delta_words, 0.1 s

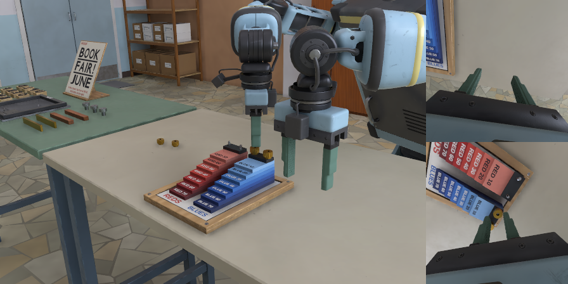R 84 320 912, -1 100 1, 7 -1 100, 28. L 146 298 652, -1 100 0, 68 1 -73, 66. Base. Camera 434, -2 33 94, 100 5 0

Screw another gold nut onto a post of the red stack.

R left 37 away 43 ccw 16 open 3 L right 0 B500500500
